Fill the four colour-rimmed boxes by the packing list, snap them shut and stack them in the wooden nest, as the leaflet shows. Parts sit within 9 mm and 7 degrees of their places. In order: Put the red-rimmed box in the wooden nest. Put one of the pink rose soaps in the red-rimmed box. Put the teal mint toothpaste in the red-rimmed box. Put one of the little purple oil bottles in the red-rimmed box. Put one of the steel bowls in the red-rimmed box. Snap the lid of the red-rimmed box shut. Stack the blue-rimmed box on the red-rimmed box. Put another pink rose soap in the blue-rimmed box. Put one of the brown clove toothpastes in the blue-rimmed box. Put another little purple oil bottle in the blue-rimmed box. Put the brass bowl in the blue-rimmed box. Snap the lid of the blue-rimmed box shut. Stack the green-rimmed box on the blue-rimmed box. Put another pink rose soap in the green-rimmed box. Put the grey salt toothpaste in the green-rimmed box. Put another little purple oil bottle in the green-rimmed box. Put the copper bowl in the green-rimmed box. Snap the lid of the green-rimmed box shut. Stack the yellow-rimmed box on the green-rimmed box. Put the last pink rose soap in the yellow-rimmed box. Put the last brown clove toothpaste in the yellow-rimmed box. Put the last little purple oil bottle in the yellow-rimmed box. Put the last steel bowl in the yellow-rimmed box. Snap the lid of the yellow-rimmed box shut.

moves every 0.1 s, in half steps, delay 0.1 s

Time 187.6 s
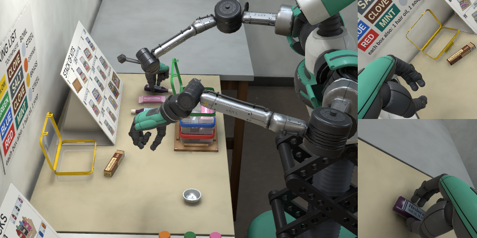C533 R481765720503599513526486596027t515527624i524568625m506568625r490540564l478539558e547692719 L483717561492600503593509465015t515468624i524438625m507438625r490460566l478461559e589682521

R500496500t502520494i499490497m500490496r500500497
R500484500r500500497l501501498
R502466500500498500500r500500497l500500498
R510446500500492500500m500490497l500500498e510458526
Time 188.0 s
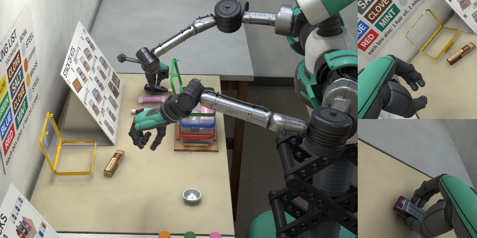C533 R481764720503599513526486596025t515528624i524568625m506567625r490540561l479540555e547691720 L483717561492600503593509465015t515468624i524438625m507438625r490460566l478461559e589682521

R520434500500482500500t501520494r500501497l500500498e522440544
R546438500500472502500
R574448500500464502500
R590456500500458502500r499501499l500501499
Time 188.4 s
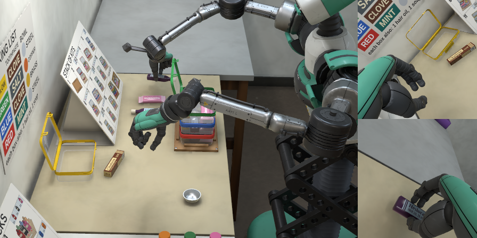C533 R486751720500599514514486598025t515528624i524567625m507567625r490541557l479540552e552680729 L483717561492600503593509465015t515468624i524438625m507438625r490460566l478461559e589682521

R596458498500456502500
R596458486500454502500e574470574
R592458472498454500500r500502499l500501499e568474558
R578458450498456500500
